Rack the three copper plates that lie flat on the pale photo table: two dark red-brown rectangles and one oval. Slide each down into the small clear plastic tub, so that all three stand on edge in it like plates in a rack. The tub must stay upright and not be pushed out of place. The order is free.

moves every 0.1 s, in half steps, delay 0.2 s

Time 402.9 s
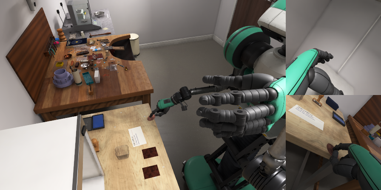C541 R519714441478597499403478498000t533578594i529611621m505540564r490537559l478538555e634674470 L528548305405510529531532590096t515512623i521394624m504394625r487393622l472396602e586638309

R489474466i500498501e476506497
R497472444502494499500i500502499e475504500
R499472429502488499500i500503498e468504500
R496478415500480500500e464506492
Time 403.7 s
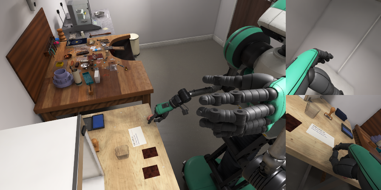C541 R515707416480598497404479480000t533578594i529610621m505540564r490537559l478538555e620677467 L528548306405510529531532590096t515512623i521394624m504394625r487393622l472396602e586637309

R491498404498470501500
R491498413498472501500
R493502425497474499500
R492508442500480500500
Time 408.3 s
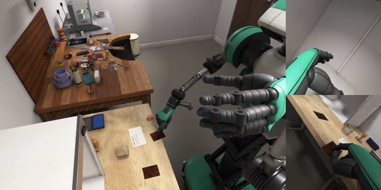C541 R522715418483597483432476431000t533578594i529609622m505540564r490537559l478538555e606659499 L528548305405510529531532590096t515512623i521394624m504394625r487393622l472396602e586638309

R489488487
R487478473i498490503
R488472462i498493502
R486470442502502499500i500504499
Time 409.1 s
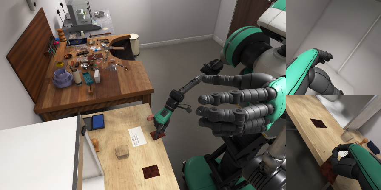C541 R517707401485598486428479434000t533578594i528606623m505540564r490537559l478538555e600668485 L528548306405510529531532590096t515512623i521394624m504394625r487393622l472396602e586637309

R482494390500518500500
R483496392500518500500
R484498396501516502500e467502410
R482502405501516502500e451488432
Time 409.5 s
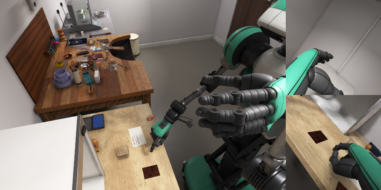C541 R512706377484598488420480444000t533578594i529609621m505540564r490537559l478538555e596674462 L528548305405510529531532590096t515512623i521394624m504394625r487393622l472396602e586637309

R484508415501514502500e449480445
R489524438500510500500e460484460
R495536464e472488479
R498538486498502501500e484492497
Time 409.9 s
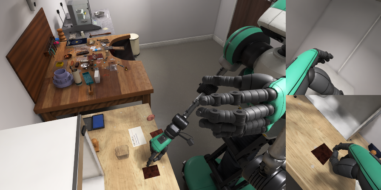C541 R509710361482598490415480451000t533578594i529609621m505540564r490537559l478538555e586671449 L528548305405510529531532590096t515512623i521394624m504394625r487393622l472396602e586637309

R499528496e490494503
R501520502e497498503
R501514502500500500500e501500502
R501510502
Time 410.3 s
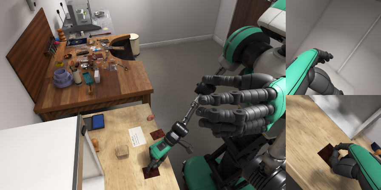C541 R508715360482598489415479452000t533578594i529610621m505540564r490537559l478538555e584670449 L528548306405510529531532590096t515512623i521394624m504394625r487393622l472396602e586637309

Ri500499501
hold
hold
Ri500497501
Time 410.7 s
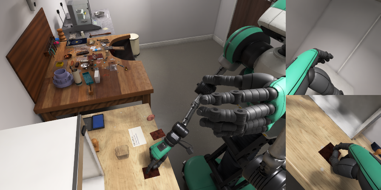C541 R509715360481597489415478452000t533578594i529612621m505540564r490537559l478538555e584670449 L528548306405510529531532590096t515512623i521394624m504394625r487393622l472396602e586638309

R501508502
R506510505503498497500i500497501
R511512509503494497500
R514512512503492497500i500495502
R520510517501490497500
R525510519501488497500
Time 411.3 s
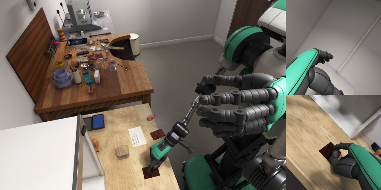C541 R510716361481598488416478450000t533578594i529615619m505540564r490537559l478538555e585670451 L528548305405510529531532590096t515512623i521394624m504394625r487393622l472396602e586638309

R529510524503484497500i499491504
R531510526503482497500
R531510530503482497500i499490504
R527510533503482497500i499487505
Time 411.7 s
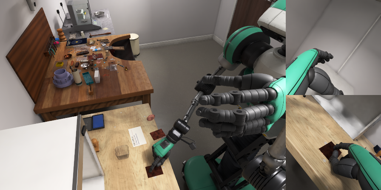C541 R514716364482597486421477442000t533578594i529616619m505540564r490537559l478538555e586670459 L528548305405510529531532590096t515512623i521394624m504394625r487393622l472396602e586638309

R523508539503480497500i500486505
R516508545503478497500i500485505
R511508547505478496500
R505510549505480496500
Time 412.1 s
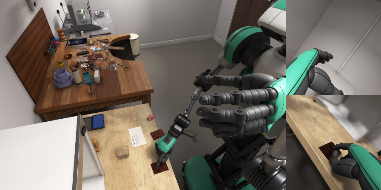C541 R519716370483597484430477433000t533578594i529614620m505540564r490537559l478538555e585668470 L528548305405510529531532590096t515512623i521394624m504394625r487393622l472396602e586638309

R499510551505482496500i498486504
R497510551505482496500i497486504
R495512552505482496500i497486504
R495512552505482496500i497487504
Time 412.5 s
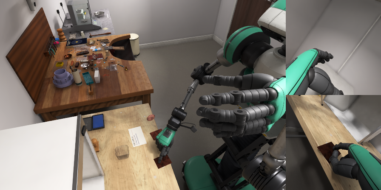C541 R519715380486597482441477423000t533578594i530611621m505540564r490537559l478538555e582662480 L528548305405510529531532590096t515512623i521394624m504394625r487393622l472396602e586638309

R493512552505482496500
R493512550505482496500i497487504
R492512547505484496500
R494512542505488496500i497486504
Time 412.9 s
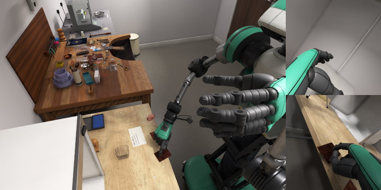C541 R519715388488597480450477417000t533578594i530610621m505540564r490537559l478538555e578653489 L528548305405510529531532590096t515512623i521394624m504394625r487393622l472396602e586638309

R496510533506490498500
R498510526506492498500
R499510517
Ri498487504
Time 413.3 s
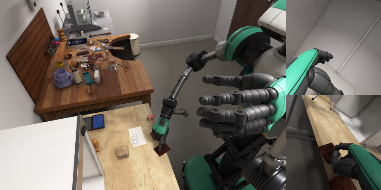C541 R517715394490597479457477413000t533578594i529610621m505540564r490537559l478538555e576648493 L528548305405510529531532590096t515512623i521394624m504394625r487393622l472396602e586638309

hold
hold
R498500494i498488504
R494488487
R492478501
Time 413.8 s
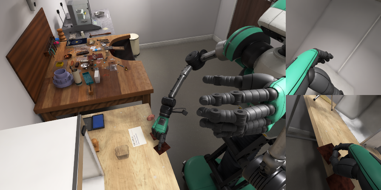C541 R517715395490597479458477412000t533578594i528609622m505540564r490537559l478538555e575648493 L528548305405510529531532590096t515512623i521394624m504394625r487393622l472396602e586638309

R494472527i499492502
R497468558502510499500i500500499
R500468580500520500500i501507498
R506478592500530500500i502510497
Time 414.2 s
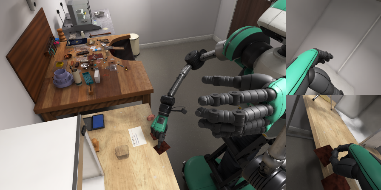C541 R516710398491598481458479412000t533578594i527596626m505540564r490537559l478538555e576645496 L527548305405510529531532590096t515512623i521394624m504394625r487393622l472396602e586637309

R509486594500536500500i502510497
R509496589499538498500
R508498584499540498500
R509498581500540500500e547472537
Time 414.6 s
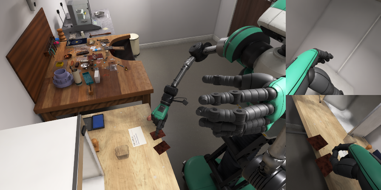C541 R517706419486598484436479426000t533578594i529609622m505540564r490537559l478538555e587638509 L528548306405510530531532589096t515512623i521394624m504394625r487393622l472396602e586637309

R509498581502540499500
R506500580502540499500
R503504577500540500500
R503508564500534500500
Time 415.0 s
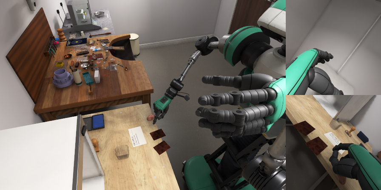C541 R519706435483598489418479447000t533578594i529609622m505540564r490537559l478538555e596632516 L528548305405510530531532590096t515512623i521394624m504394625r487393622l472396602e586638309

R501514550500526500500
R500518527500516500500
R501520508
R500512500
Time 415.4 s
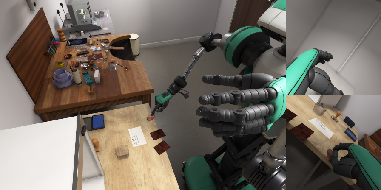C541 R519708446481598491409479463000t533578594i529609622m505540564r490537559l478538555e601630518 L528548306405510529531532590096t515512623i521394624m504394625r487393622l472396602e586637309

hold
hold
R502500499
R499502498
R496510499500498500500
